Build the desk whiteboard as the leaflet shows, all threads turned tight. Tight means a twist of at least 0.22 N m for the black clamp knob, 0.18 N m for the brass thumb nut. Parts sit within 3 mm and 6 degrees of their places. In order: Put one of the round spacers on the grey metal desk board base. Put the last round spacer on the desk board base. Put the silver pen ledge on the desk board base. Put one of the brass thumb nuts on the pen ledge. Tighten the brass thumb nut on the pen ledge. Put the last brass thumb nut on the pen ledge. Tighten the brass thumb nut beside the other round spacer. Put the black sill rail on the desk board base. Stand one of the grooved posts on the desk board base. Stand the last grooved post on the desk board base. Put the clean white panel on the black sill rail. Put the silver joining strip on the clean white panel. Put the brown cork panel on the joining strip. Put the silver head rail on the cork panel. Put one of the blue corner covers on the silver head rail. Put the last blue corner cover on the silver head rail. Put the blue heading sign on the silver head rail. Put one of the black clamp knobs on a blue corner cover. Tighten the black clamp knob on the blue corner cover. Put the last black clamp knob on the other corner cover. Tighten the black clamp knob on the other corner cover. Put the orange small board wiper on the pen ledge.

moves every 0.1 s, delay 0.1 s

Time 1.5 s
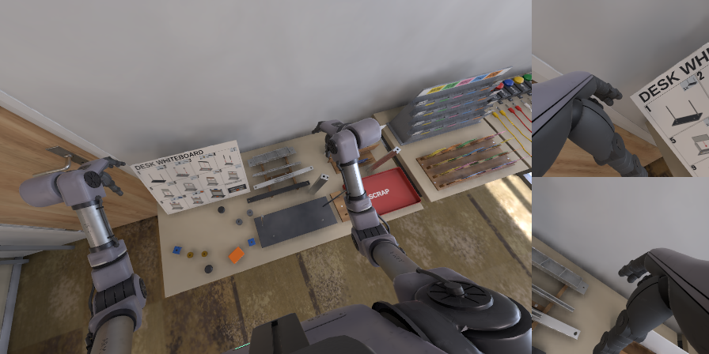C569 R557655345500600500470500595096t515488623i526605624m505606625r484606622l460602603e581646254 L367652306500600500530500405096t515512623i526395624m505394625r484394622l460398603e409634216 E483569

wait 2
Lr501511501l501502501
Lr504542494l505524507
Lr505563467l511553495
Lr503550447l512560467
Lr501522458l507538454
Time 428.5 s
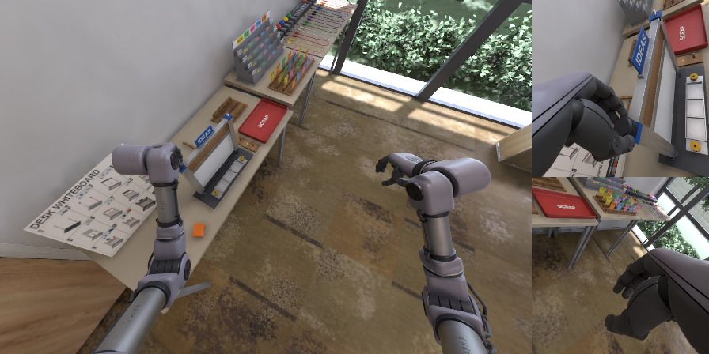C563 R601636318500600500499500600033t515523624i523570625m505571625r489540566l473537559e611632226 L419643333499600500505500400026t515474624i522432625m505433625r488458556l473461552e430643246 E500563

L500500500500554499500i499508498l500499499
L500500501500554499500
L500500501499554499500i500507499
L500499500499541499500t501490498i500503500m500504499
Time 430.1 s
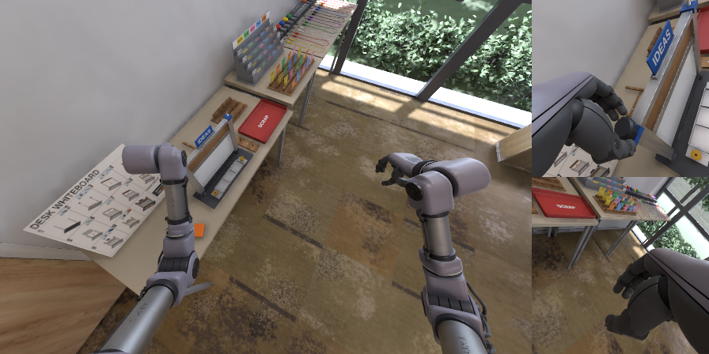C563 R601636318500600500499500600033t515523624i523570625m505571625r489540566l473537559e611632226 L419643334501600501549500413036t514479624i523428625m505428625r488459560l473461554e442643248 E500563

L501500500499446501500t501500500i500503500m500504500
L501499501499458502500t500497499i500499500m500501500
L500499500499481501500t501489498i500503500m500504499r500500498l500500498
L500500499499507500500t502481495i499507498m500507497r500500497
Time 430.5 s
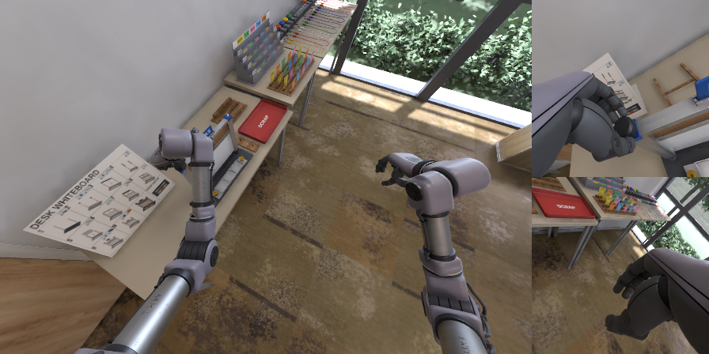C563 R601636318500600500499500600033t515523624i523570625m505571625r489540566l473537559e611632226 L419643334500600501595500470030t515476624i522431625m505431625r489460566l473462560e454636256 E500563

L500501500499533500500t502480494i499508498m500509496r500500497l500500497
L499501500500549501500t501480495i499509498m500510497r500500497
L499500500500554501500r500500497l500500498
L500500500500555500500r500500497l500500498
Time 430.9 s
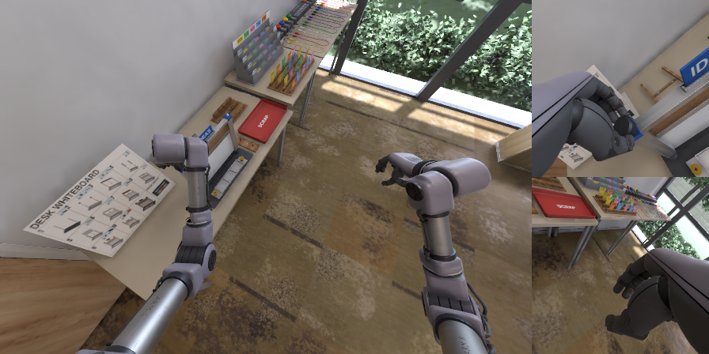C563 R601636318500600500499500600033t515523624i523570625m505571625r489540566l473537559e611632226 L419643333500600500577500436027t515474624i522431625m505432625r489460562l473462557e451640252 E500563

L500500500500556500500t501481494m500508497r500500497l500500498
L500500500500554500500t501483495i499507498m500507497r500499497l500500498
L500500501500555499500t501485496i500506499m500506498l500499498
L500500501500555499500t501486496i500505499r500499498l500499498
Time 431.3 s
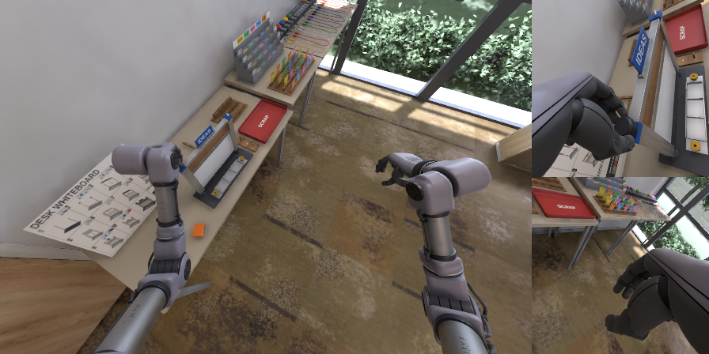C563 R601636318500600500499500600033t515523624i523570625m505571625r489540566l473537559e611632226 L419643333499600500505500400027t515474624i522432625m505433625r489460558l473462554e430643246 E500563

L500500500500554499500m500505498r500499498l500499498
L500500500500554498500r500499499l500499498
L500500501500555498500
L500500501500542499500t500492498i500503499m500503499
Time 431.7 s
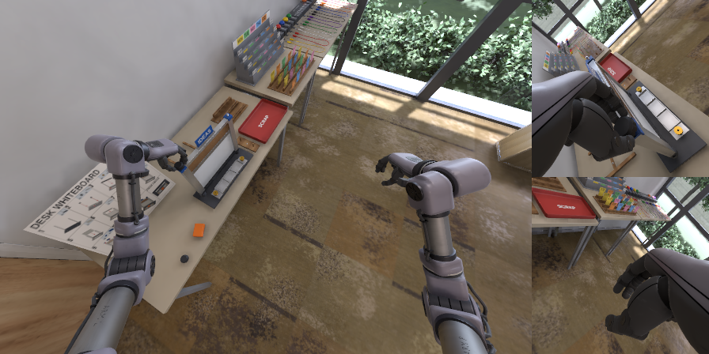C563 R600636318500600500499500600033t515523624i523570625m505571625r489540566l473537559e611632226 L419643333499600500431499428027t515474624i522432625m505433625r488458556l472461552e410634248 E500563

L501499500500520499500t500501500i500501500m500500501l500501501
L501500500500492499500i500499500m500499500
L501500500500467500500
L501501500500452500500t500499500i500498500m500499500
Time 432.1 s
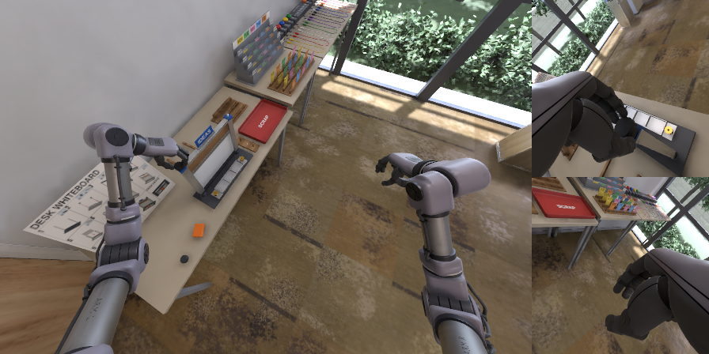C563 R600636318500600500499500600033t515523624i523570625m505571625r489540566l473537559e611632226 L419643333500600501412500452030t515477624i522431625m505432625r488458556l473461552e409629253 E500563

L501501500500447499500t500501500m500499500
L501500501500447500500t500504500i500496500m500496500
L500500501500446500500i500498500
L500500500500446500500i500498500m500497500r500501503l500500502
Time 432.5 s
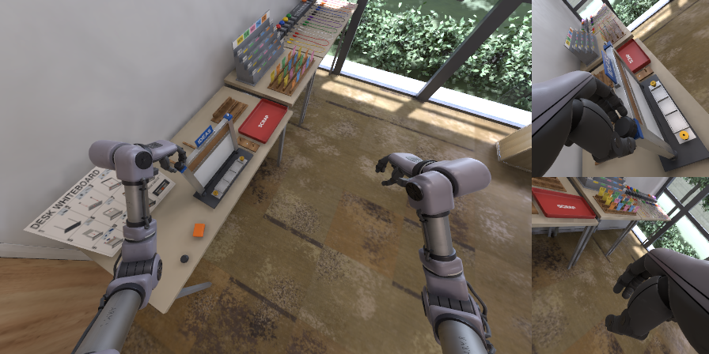C563 R600636318500600500499500600033t515523624i523570625m505571625r489540566l473537559e611632226 L419643334500600500470500404034t515478624i523429625m505430625r488458556l473461552e418640245 E500563

L500500499500446501500r500501505l500501505
L501500500499447501500t500495500i500502500m500504500r500502509l500501507
L501501500499446501500t500494500i500504500
L501500501499447501500m500505500
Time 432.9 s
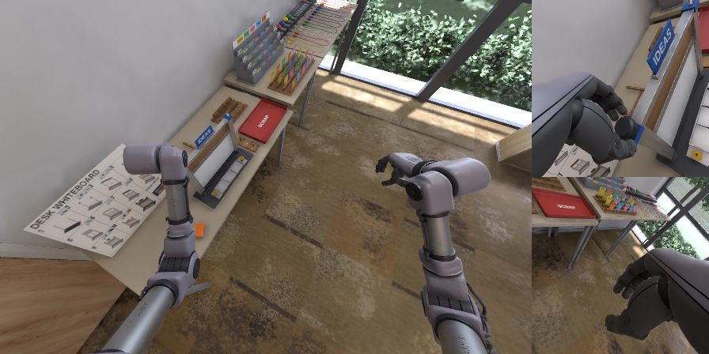C563 R601636318500600500499500600033t515523624i523570625m505571625r489540566l473537559e611632226 L419643333501600501550500413037t515479624i523427625m505428625r489460562l473462557e443643248 E500563

L501500500499445501500t500496500i500504500m500503500
L501499501499458501500t501496499i500501500m500501500
L501499501499480501500t502488497i500503499m500505498r500499498l500500498
Lt502482495i499507498m500509496r500500497
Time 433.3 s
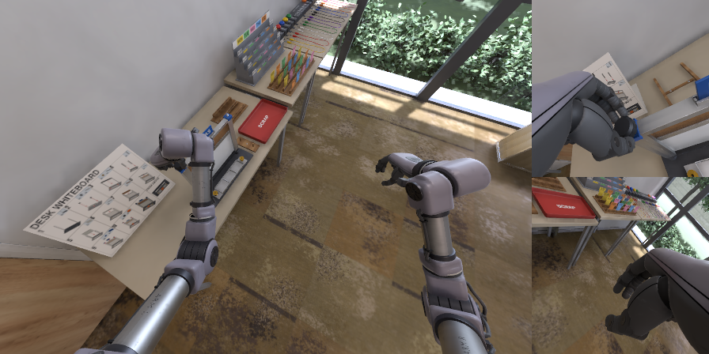C563 R601636318500600500499500600033t515523624i523570625m505571625r489540566l473537559e611632226 L419643334501600501595500469029t515475624i522431625m505431626r489460566l473462559e454636256 E500563

Lt502482495i499508498m500510496r500500497l500500497
L499500500500500500500t502482495i499509498m500511496r500500497
Lr500500497l500500498
Lm500510497r500500497l500500498
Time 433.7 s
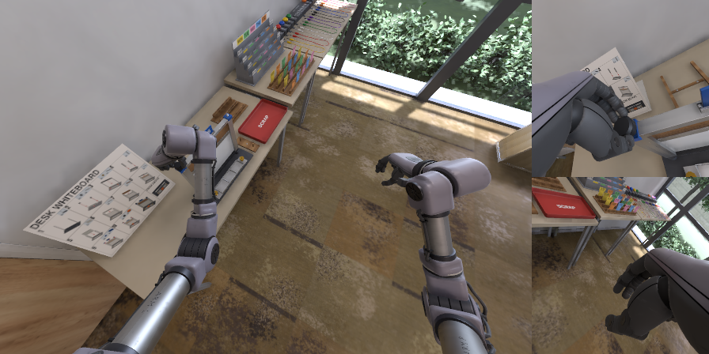C563 R601636318500600500499500600033t515523624i523570625m505571625r489540566l473537559e611632226 L419643334500600500597500474026t515473624i522432625m505432625r489460562l473462556e454635257 E500563

L500500500500512500500r500500497l500500498
L500500500500534500500
L500500499500549500500i499507499r500499498l500499498
L500500499500552500500
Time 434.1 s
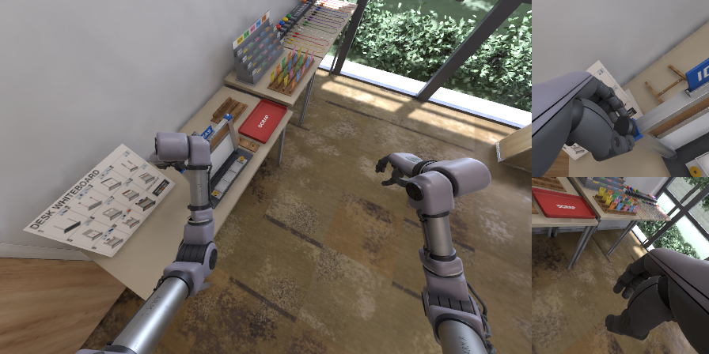C563 R601636318500600500499500600033t515523624i523570625m505571625r489540566l473537559e611632226 L419643334500600500582500443026t515473624i522432625m505433625r489460558l473462554e453638254 E500563

L499500500500553500500t501483495m500509497r500499498l500499498
L500500500500554500500t501484496i500507498m500508497r500499499l500499498
L500500500501554500500t500485496i500506498m500507497r500499499
L500500500500555499500t500486497i500505499r500498499l500499499
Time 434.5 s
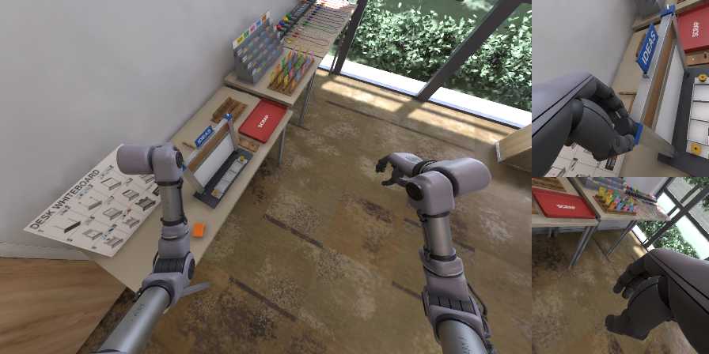C563 R601636318500600500499500600033t515523624i523570625m505571625r489540566l473537559e611632226 L419643333499600500516500401026t516474624i522433625m505433625r488458557l472461551e436643247 E500563

L500500500500554499500t500486497m500506498
L500500500500555499500m500507498
L500500500500554499500
L500500501499553499500t500487497i500504499m500506498
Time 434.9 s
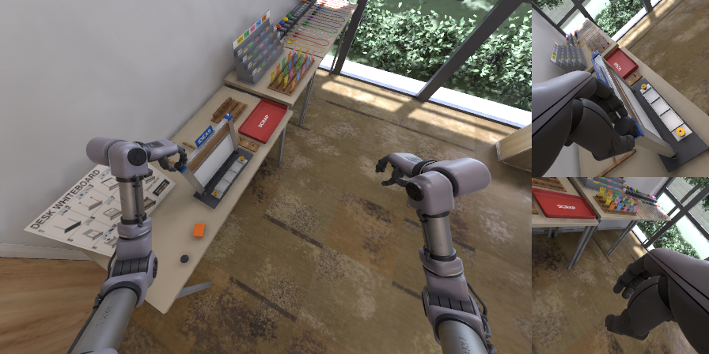C563 R600636318500600500499500600033t515523624i523570625m505571625r489540566l473537559e611632226 L419643333499600500438499422027t515474624i522432625m505432625r488457556l472460551e413637246 E500563

L500499501500542499500t500494499i500502500m500503499
L500499500500520499500t499500500i500501500m500499500
L501500500500492499500t499500500i500499500
L501500501499467499500t499501500m500499500
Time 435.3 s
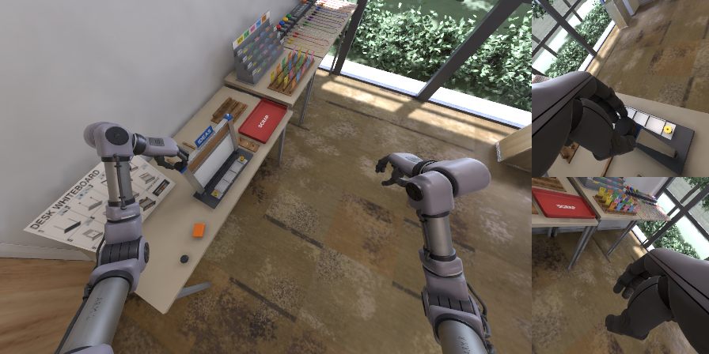C563 R601636318500600500499500600033t515523624i523570625m505571625r489540566l473537559e611632226 L419643333499600501410500457029t516476625i522432625m505432625r488457556l472460551e409628254 E500563

L500501500500453500500i500498500m500499500
L501501500500448500500t501500500m500498500
L501500500500447499500t501504500i500496500m500495500
L500500501500447500500r500502504l500501504
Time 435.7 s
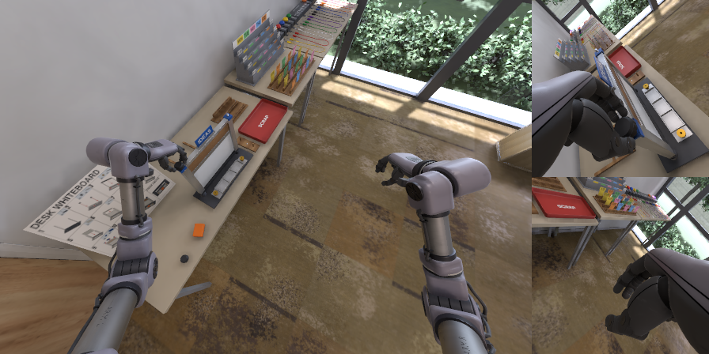C563 R601636318500600500499500600033t515523624i523570625m505571625r489540566l473537559e611632226 L419643333500600500458500409032t515477625i523430625m505430625r488457556l472460551e413637246 E500563

L500500500500446501500t500496500i500504500m500504500r501503510l501502509
L501501500500448501500t500491498i500504499m500504499l501502507
L501500500500447501500t500497500i500501500m500501500r500501506l500501505
L501500500499447501500t500499500i500502500m500501500l500500501
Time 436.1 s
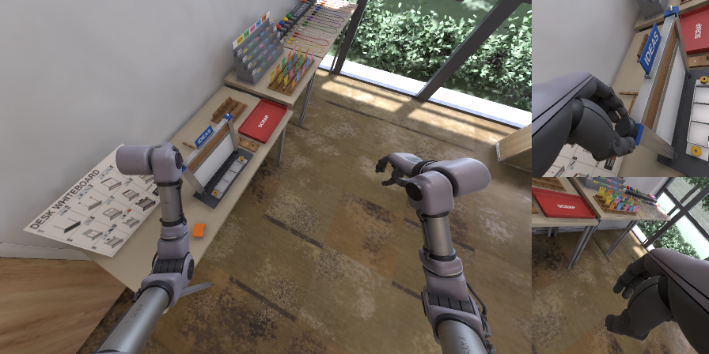C563 R601636318500600500499500600033t515523624i523570625m505571625r489540566l473537559e611632226 L419643333501600501537500407030t514476624i522431625m505431625r489460565l473462559e436643246 E500563

L501500501499460501500t501497499i500501500
L501500501500481501500t501488498i500505499m500505499r500500498l500500498
L500500500499507501500t502481495i499507498m500507497r500500497l500500497
L500500500499533501500t502486497i500505499m500506498
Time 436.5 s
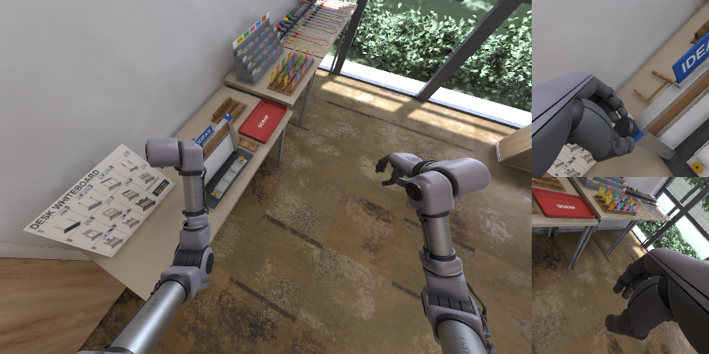C563 R601636318500600500499500600033t515523624i523570625m505571625r489540566l473537559e611632226 L419643334500600501573500432028t514475624i522432625m505431625r489460565l473462558e450641251 E500563

L499500500500547500500t502485496i499507498m500507498r500500497l500500498
L500500500500553500500t501483495i499508498m500507498r500500497l500500498
L500500501500553500500t500481495i499509498m500507498l500500498
L500500501500553499500i499510498m500507498r500500497l500500498
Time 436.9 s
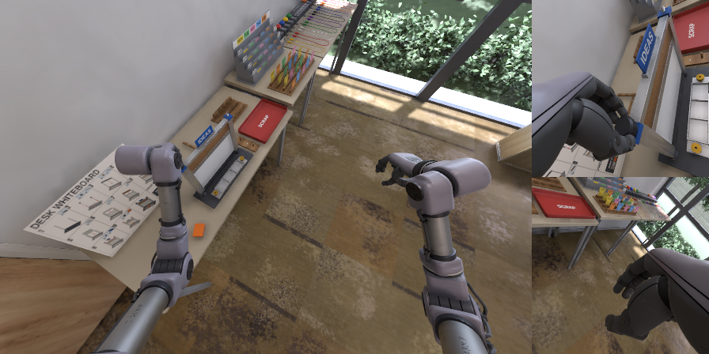C563 R601636318500600500499500600033t515523624i523570625m505571625r489540566l473537559e611632226 L419643333499600500503500400027t516474624i522432625m505433625r489460561l473462555e429643245 E500563

L501500500500554499500l500499498
L501500500500554499500t499482495i499509498r500499497l500499498
L501500500500553499500t498484495i499508498m500505498l500499498
L500500500500553499500t497486496i500506498r500499498l500499498
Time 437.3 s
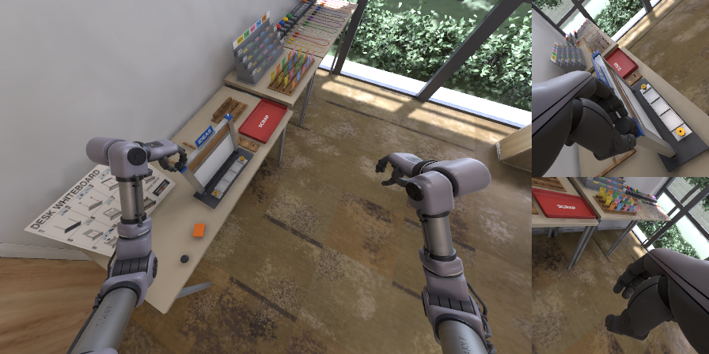C563 R600636318500600500499500600033t515523624i523570625m505571625r489540566l473537559e611632226 L419643333499600500438499421026t517473624i522432625m505433625r488459558l473461553e413636246 E500563

L501499500500542499500t498493498i500503499m500502499r500500499l500500499
L501499500500520499500t500501500i500501500m500501500r500501501l500500501
L502500499500494499500i500501500m500499500
L500500500500470500500t499500500i500499500
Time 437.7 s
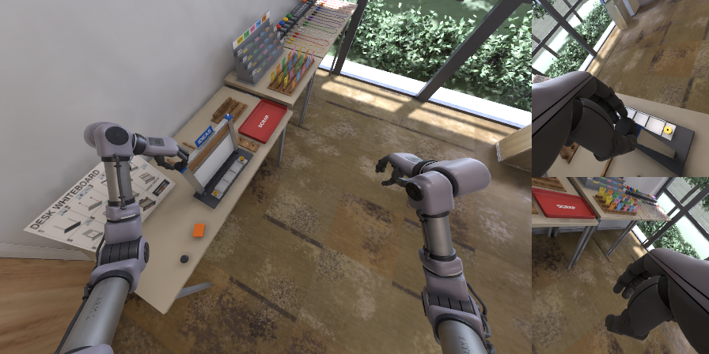C563 R601636318500600500499500600033t515523624i523570625m505571625r489540566l473537559e611632226 L419643333500600501410500457028t518476624i522432625m505433625r488459557l473461552e409628254 E500563

L500501500500457500500t499500500i500498500m500499500
L501501500500453500500i500498500m500499500
L501500500500452500500t500504500i500495500m500495500r500500501l500501501
L501500501500451500500t499505500m500495500r500500504l500501503
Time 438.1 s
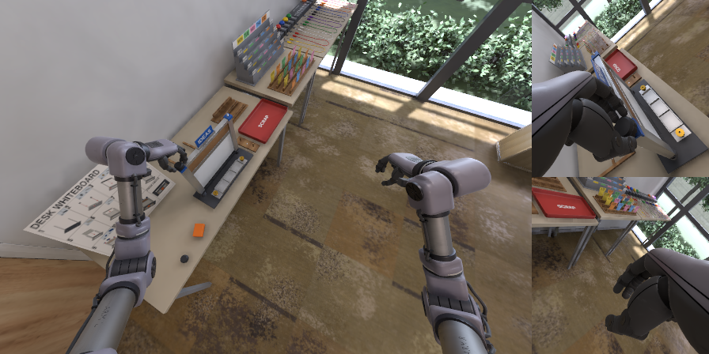C563 R601636318500600500499500600033t515523624i523570625m505571625r489540566l473537559e611632226 L419643333500600500453500412032t517477625i523430625m505431625r489460558l473461553e412636246 E500563

L500500501500451500500t499504500i500497500r500500505l500501505
L500500500500452501500t499501500r500500505
L500500499500463501500t499500500r500500504l500500503
L501500499500482501500r500500503l500500502
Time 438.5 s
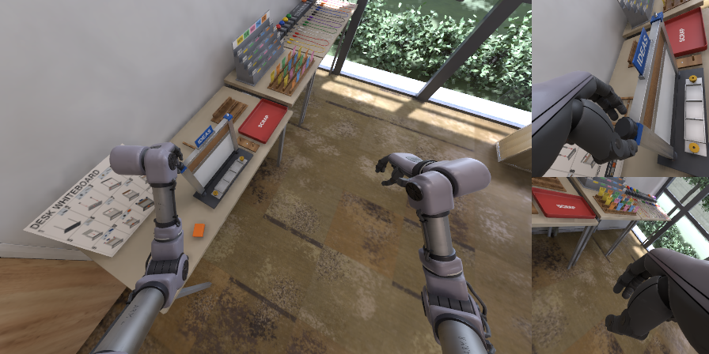C563 R601636318500600500499500600033t515523624i523570625m505571625r489540566l473537559e611632226 L419643334501600501522500403040t516481625i523426625m505426625r489460564l473462558e432643246 E500563

hold
hold
hold
Lt500496500i500503500m500503500
L500500501t500492500i499506500m500507500
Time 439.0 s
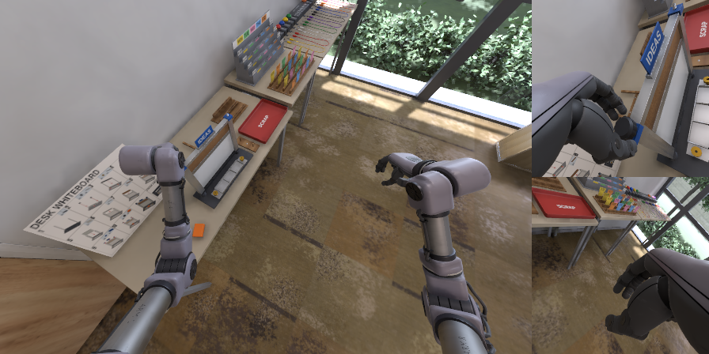C563 R601636318500600500499500600033t515523624i523570625m505571625r489540566l473537559e611632226 L419643333500600501531500405040t515481625i523426625m505426625r489460566l473462559e438643246 E500563

Lt500490500i499509500m500509500
Lt500499500i500505500m500504500
Lt501488497i500503499m500503498r500500499l500500499
Lt503471489i499511496m500511495r500500497l500500498
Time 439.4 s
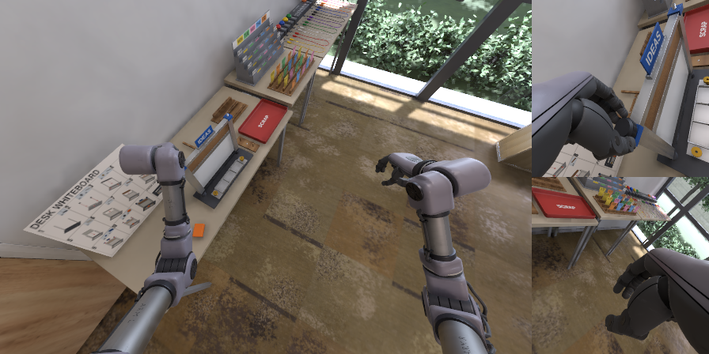C563 R601636318500600500499500600033t515523624i523570625m505571625r489540566l473537559e611632226 L419643334500600500531500405029t515476625i522432626m505432626r489460566l473462559e438643247 E500563

Lt505457479i499519493m500518491l500500497
Lr500500497
L500499501500506500500t506458480i498522493m500521491r500500497l500500498
L499499501500517500500l500500498
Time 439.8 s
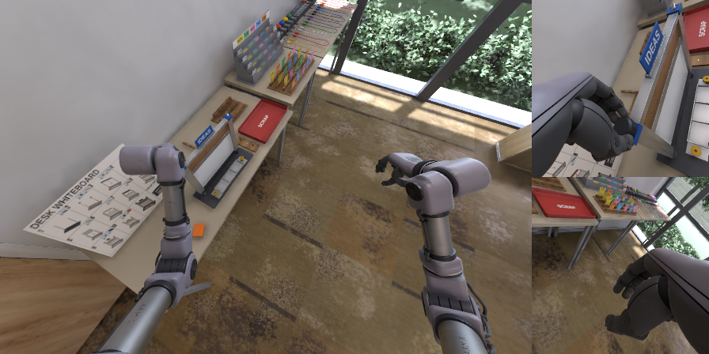C563 R601636318500600500499500600033t515523624i523570625m505571625r489540566l473537559e611632226 L419643333500600500530500404025t514472624i522432625m505432624r489460562l473462556e438643247 E500563

L499499501500529500500r500500497l500500498
L500500501500540500500
L502500501500547500500t500459480i498522492m500519491r500499497l500499498
L503500500500549499500
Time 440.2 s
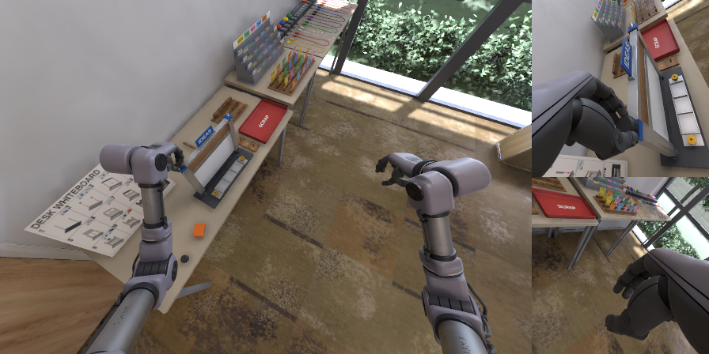C563 R600636318500600500499500600033t515523624i523570625m505571625r489540566l473537559e611632226 L418643333499600500482500402024t522472624i522432625m505435625r489460559l473462554e425642245 E500563

L503500500500549499500t495461482i498522492m500517492r500499498l500499498
L503500499500549499500t494462482r500499499l500499498
L504500499500544498500t492464483i498522492m500516492r500499499
L504501499500534498500t491465484r500499499l500499499
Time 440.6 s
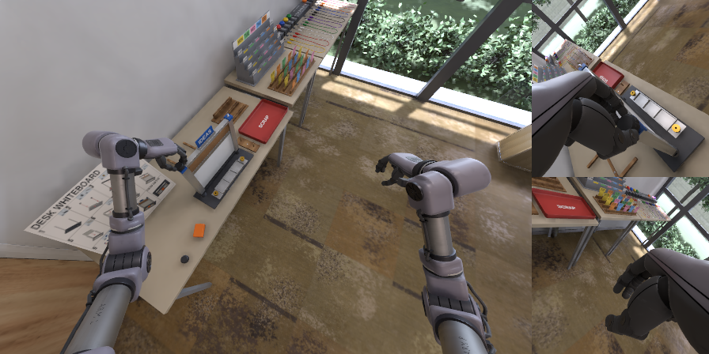C563 R600636318500600500499500600033t515523624i523570625m505571625r489540566l473537559e611632226 L418642334499600500418499442017t520467623i522435624m505436625r488458556l472461551e409631251 E500563

L503504498500522499500t500468485i499516495r500499499
Lt499469485m500514493
L503505497499504500500
Lt498470487i499513496m500512494
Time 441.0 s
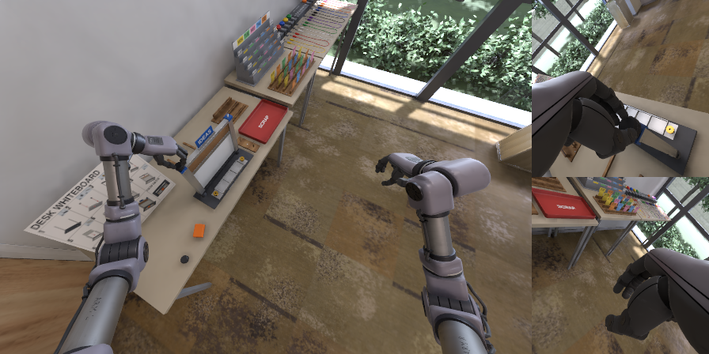C563 R600636318500600500499500600033t515523624i523570625m505571625r489540566l473537559e611632226 L418642334500600501409500458017t522468623i522436624m505436624r488457556l472460551e409628254 E500563

Lt497471487
L503505497499500500500t498475490i499511497m500510495r500500501
L504506496499498499500t496489497i500503499m500503498r500502504l500501504
L504506496499497499500t494507501i501494500m500494500r500503507l500500506
L504507496499496500500t494513502i501491501m500491501r500501505l501502507
